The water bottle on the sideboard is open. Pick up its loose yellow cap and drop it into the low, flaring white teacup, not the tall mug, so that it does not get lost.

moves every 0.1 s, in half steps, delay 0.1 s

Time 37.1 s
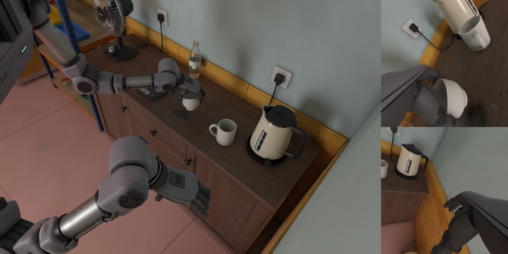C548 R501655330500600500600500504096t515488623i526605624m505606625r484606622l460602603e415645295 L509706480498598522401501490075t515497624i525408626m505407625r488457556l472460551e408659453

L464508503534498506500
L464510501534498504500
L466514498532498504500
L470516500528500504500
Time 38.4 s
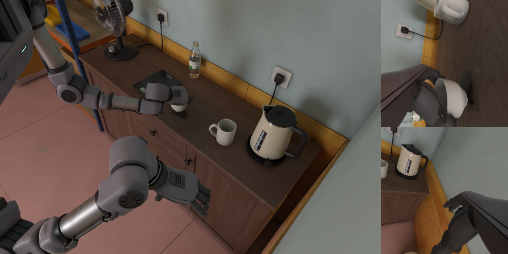C548 R501655330500600500600500504096t515488623i526605624m505606625r484606622l460602603e415645295 L496712482493580560401501488075t515497624i525408626m505407625r488457556l472460551e396661442

L500516500
L502514500
L502508502
L500506502
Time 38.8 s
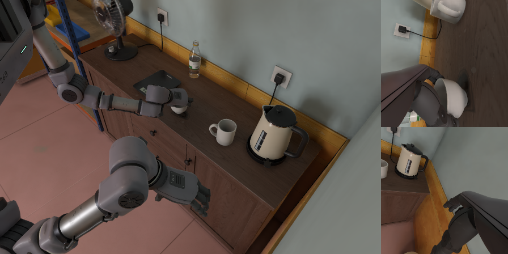C548 R501655330500600500600500504096t515488623i526605624m505606625r484606622l460602603e415645295 L496716482493580560401500488075t515497624i525408626m505407625r488457556l472460551e397661442

L500502500
hold
hold
Lt501489501i499506501m500506500
Lt501500500i500500501m500501500
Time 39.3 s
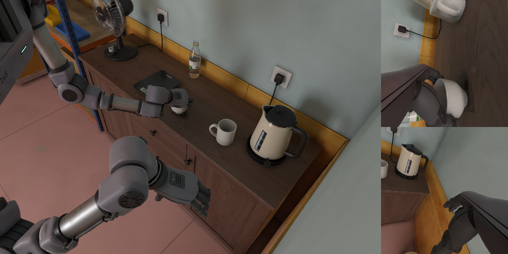C548 R501655330500600500600500504096t515488623i526605624m505606625r484606622l460602603e415645295 L496716482493580560401501488075t515497624i525408626m505407625r488457556l472460551e397661442

Lt500501500i500499500m500499500
hold
Lt500500501i500499499m500499500
Lt500501500i500499500m500499500
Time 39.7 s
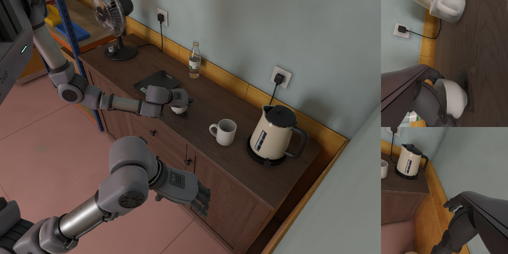C548 R501655330500600500600500504096t515488623i526605624m505606625r484606622l460602603e415645295 L496716482493580560401501488079t515500624i525407626m505405625r488457556l472460551e397661442

Lt500504500i500495500m500495500
Lt500509499i501492500m500491500r500502505l500501504
Lt500511499i501490499m500490500r500501505l500501505
Lt500509499r500501505l500501506
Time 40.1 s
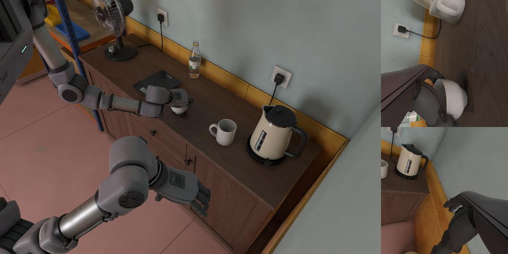C548 R501655330500600500600500504096t515488623i526605624m505606625r484606622l460602603e415645295 L496716482493580560401501488092t515506624i525400625m505398626r488458558l473461552e397661442

Lr500501505l500501505
Lt500501500r500501505l500501504
Lr500501504
hold
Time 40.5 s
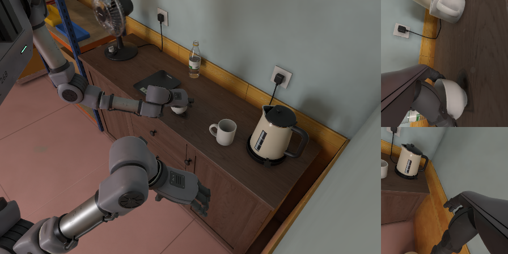C548 R501655330500600500600500504096t515488623i526605624m505606625r484606622l460602603e415645295 L496716482493580560401501488096t515512623i526395624m505394625r489460565l473462559e397661442

hold
hold
L500482502494500500500
L500462504488500499500
L500450506482500497500
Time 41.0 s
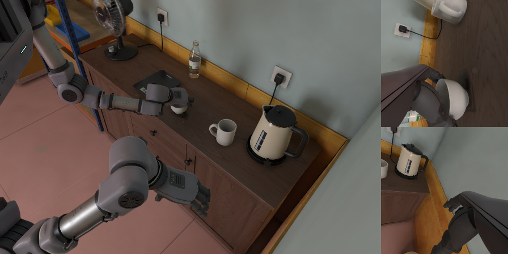C548 R501655330500600500600500504096t515488623i526605624m505606625r484606622l460602603e415645295 L496714482493582557401500488096t515512623i526395624m505394625r489460566l473462559e397661442

L499450508478500498500
L501452512478500498500
L503458512482500499500
L502474506
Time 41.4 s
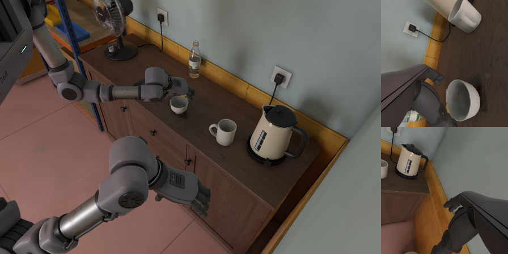C548 R501655330500600500600500504096t515488623i526605624m505606625r484606622l460602603e415645295 L496704484495589544401501488096t515512623i526395624m505394625r489460566l473462559e395662445

hold
hold
L500500500
L500496504498500500500t500498501i500502501m500502500
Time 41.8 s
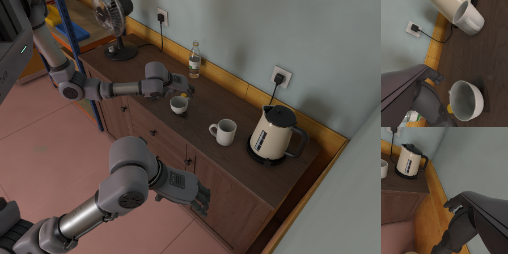C548 R501655330500600500600500504096t515488623i526605624m505606625r484606622l460602603e415645295 L496702484495591542401500488096t515512623i526395624m505394625r489460566l473462559e396662447

L503482520492500499500t500495501i500505501m500505500
L509468541488500497500t500492501i499508501m500508500
L512470561478500498500t500490501i499509500m500510500
L513482569470500498500t500488501i499510500m500511500
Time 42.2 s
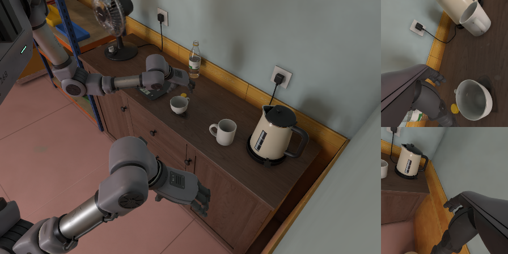C548 R501655330500600500600500504096t515488623i526605624m505606625r484606622l460602603e415645295 L497698489496593536401501488091t515507624i525402626m505400625r489460566l473462559e397662452

L515498573466500496500i499510500m500511500
L515516571466502496500i499509500m500510500
L512532561468502496500t500498498i500504500m500505500
L510542549474500496500t500495499i500503500m500504500
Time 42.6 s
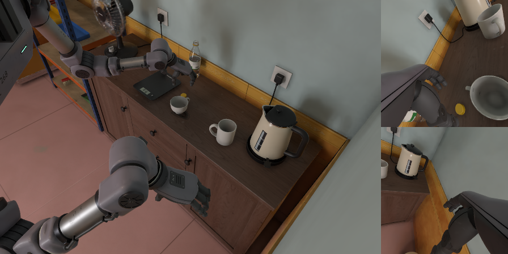C548 R501655330500600500600500504096t515488623i526605624m505606625r484606622l460602603e415645295 L501699504498599513401499489068t515496625i524414626m505413625r489460566l473462559e399657475

L504548534482500495500t500498500
L503548518488500497500t500496500
L501540508t500496500i500502500m500503500
L502526502t500500499i500501500m500500499
